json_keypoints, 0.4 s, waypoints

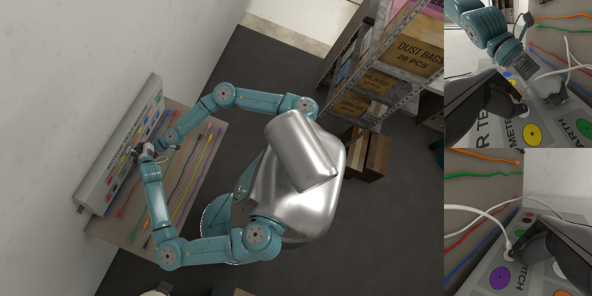R 604 51 87, 76 2 -65, -3 100 0, 0, tips 19 41 123, 17 53 124, 6 45 63. L 592 54 186, 75 1 -66, -1 100 0, 0, tips 15 -36 125, 16 -59 127, 7 -45 65. Base. Camera 225 421 1346, 3 -42 -91, -92 -37 14
{"right": {"points": [512.9, 48.3, 165.6, 603.9, 41.2, 87.1, 603.3, 61.2, 87.1], "thumb": [18.6, 40.8, 123.1], "index": [16.6, 53.3, 123.7], "middle": [6.3, 45.5, 62.5]}, "left": {"points": [502.1, 52.8, 265.3, 592.1, 64.4, 186.1, 592.4, 44.0, 186.1], "thumb": [14.7, -36.3, 124.6], "index": [15.6, -58.6, 126.6], "middle": [6.6, -44.7, 65.5]}, "base": [0.0, 0.0, 0.000]}

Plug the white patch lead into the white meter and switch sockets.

{"right": {"points": [514.6, 47.3, 161.4, 605.3, 39.9, 82.6, 604.8, 59.9, 82.6], "thumb": [22.6, 58.5, 115.2], "index": [19.6, 38.0, 116.7]}, "left": {"points": [504.3, 53.6, 264.5, 594.3, 65.1, 185.4, 594.6, 45.1, 185.4], "thumb": [15.8, -51.4, 119.5], "index": [17.7, -43.5, 121.5], "middle": [6.5, -44.1, 64.7]}}
